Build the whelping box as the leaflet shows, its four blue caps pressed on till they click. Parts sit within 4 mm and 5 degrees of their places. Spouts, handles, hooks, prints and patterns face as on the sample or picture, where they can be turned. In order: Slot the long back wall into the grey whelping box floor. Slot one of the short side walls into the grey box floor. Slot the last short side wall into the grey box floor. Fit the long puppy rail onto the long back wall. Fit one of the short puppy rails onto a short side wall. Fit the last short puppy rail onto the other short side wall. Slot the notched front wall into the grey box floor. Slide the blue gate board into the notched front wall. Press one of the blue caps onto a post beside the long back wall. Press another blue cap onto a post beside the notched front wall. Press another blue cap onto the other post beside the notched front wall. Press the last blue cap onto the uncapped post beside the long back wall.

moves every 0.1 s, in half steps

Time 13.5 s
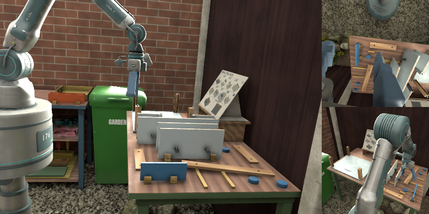C514 R473559531499600500505500600090e393441529

R497498499
B500502500
B501506500
B502513500
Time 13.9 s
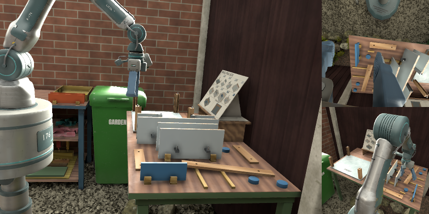C514 R473559532499600500505500600090e393441530

B503520500
B503528500
B504534500
B505540500
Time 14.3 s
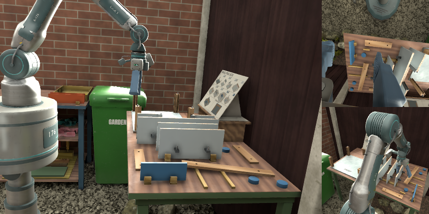C514 R475559544499600500505500600090e395441540

B506545500
B507551500
B507556500
B508561500
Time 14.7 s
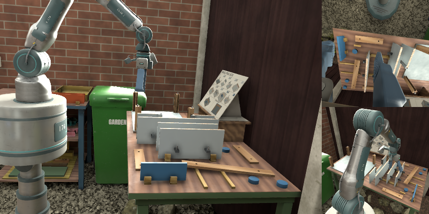C514 R480559567499600500504500600090e399441560

B508566499
B511575491
B509577493
B506575499
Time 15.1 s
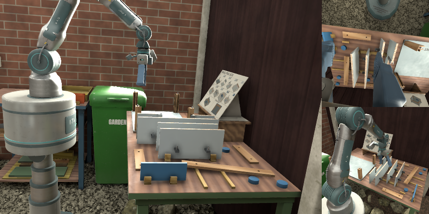C514 R479557593501600500506500600090e400439587

B509574503
B511574503
B511575502
B510575501
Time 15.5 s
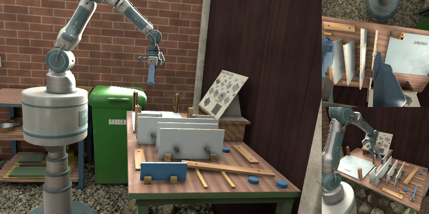C514 R489559625499600500505500600090e409441619

B509574501
B509573501
B509571501
B509569500
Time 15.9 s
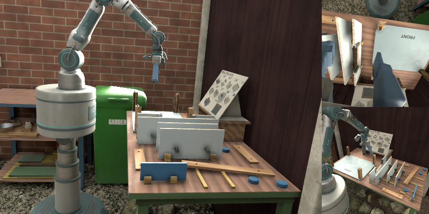C514 R494559655499600500505500600090e415441649

B509566500
B508562500
B507558501
B506553500
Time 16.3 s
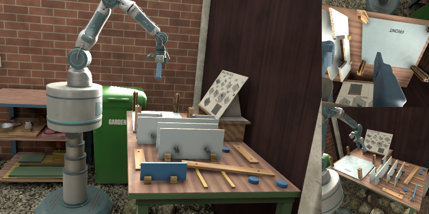C514 R499559681499600500505500600090e419441675

B506548500
B506542500
B505536500
B504529500
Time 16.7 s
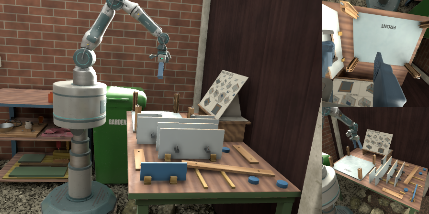C514 R502559697499600500505501600090e422441693

B503522500
B502516500
B501509500
hold
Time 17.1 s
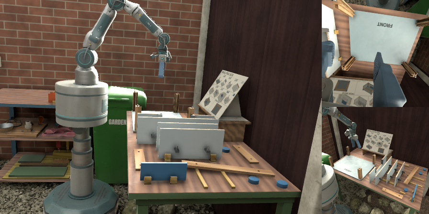C514 R503559703499600500505501600090e423441700

hold
hold
hold
hold
R501502490501500497500
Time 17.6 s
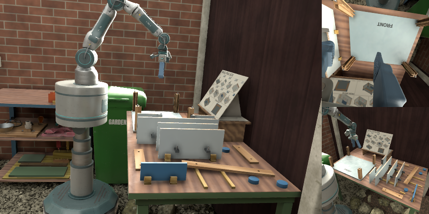C514 R503559703499600500505500600090e424441700

R504508473504498495495
R512516452506498491500
R517522434507496488480
R522528416508496483500
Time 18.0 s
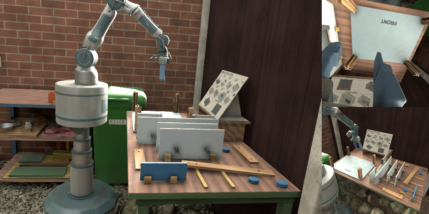C514 R505563694504600504503496600070e425441696

R524534405509496480484
R527536399507496478500
R529536398505494478482
R527534399502496477500
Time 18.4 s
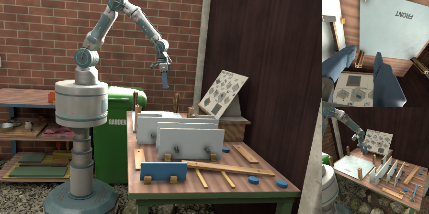C514 R511570674518598510498490599040e428444685

R525534400502496477496
R526534401501496476500
R528534400499496477500
R528532403497498478500
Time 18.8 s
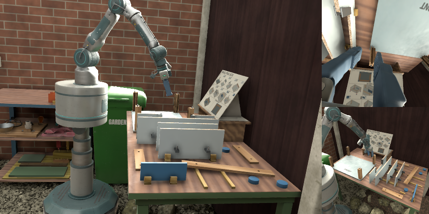C514 R516577656532594512494489599036e433450673

R527532406496498476500
R525532407496496476500
R524532405495496477500
R526530404494498476500
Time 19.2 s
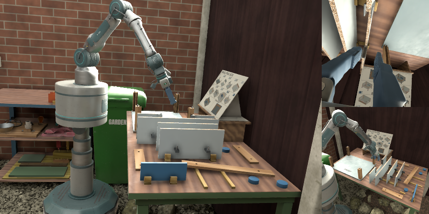C514 R522585633547587512490492599036e437458660

R527530406492500477500
R524530415493500478500
R519526430493498483500
R514520452494498487500
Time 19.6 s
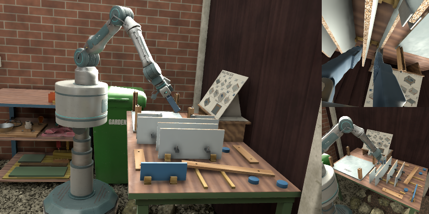C514 R527592615559580509488497599036e439468648

R509512470496500491500
hold
R499498498
hold
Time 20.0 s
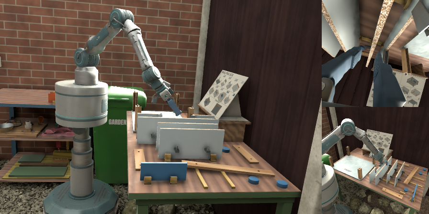C514 R528594611562578508488499599036e440471646

hold
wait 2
R498496504
R497496507
hold
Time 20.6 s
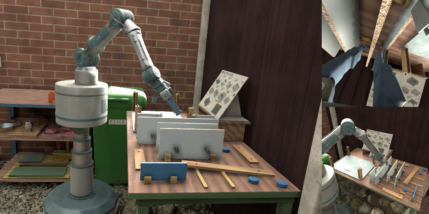C514 R528594611562578508488499599036e440471646

R498496504
R497496502
hold
R498500501500500500497
R501508502
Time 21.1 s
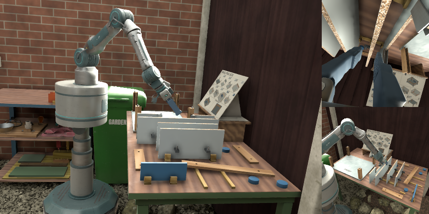C514 R528594611562578508488499599033e440471646

R503520501500500500492
R507534500
R509542496
R508542497
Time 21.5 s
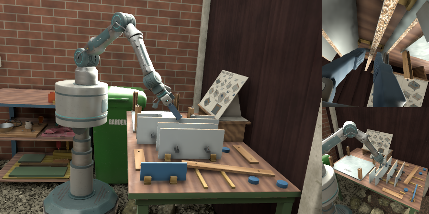C514 R530602610562578508488499599027e443476644

R503530498500500500495
R499516496
R499508496
hold
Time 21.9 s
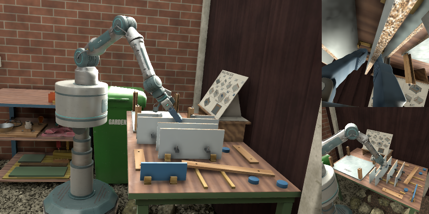C514 R531606609562578509488499599022e445480642

hold
R498496501497500499478
hold
hold
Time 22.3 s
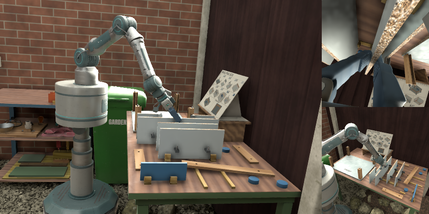C514 R531606609562578508488500599011e445480642

hold
R497496502500500500500
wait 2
R498492501
R498484501
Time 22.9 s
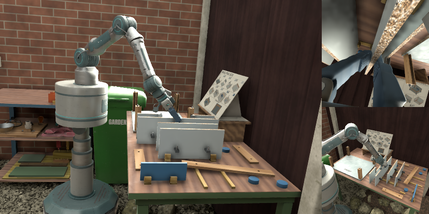C514 R531606609562578508488499599011e445480642

R498466501
R498446504
R497424507
R498408508500502500500
